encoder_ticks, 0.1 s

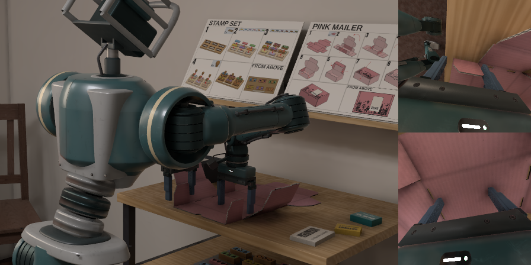R joints 93 13 -112 87 -86 69 -107, 459 -19 15, 0 0 -100, 1 100 0, 104. L joints 84 39 -98 120 80 -82 -9, 365 119 37, 1 0 -100, 100 0 1, 80. Torso joints 343. Base. Camera -906 -1229 567, 69 70 -18, 71 -70 2
3105,2196,779,3033,1075,2838,826,104,3004,2496,933,3410,2954,1117,1947,80,343,0,0,2048

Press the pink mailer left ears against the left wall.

3090,2190,770,3021,1069,2827,822,105,3003,2488,937,3380,2961,1119,1925,80,342,0,0,2048
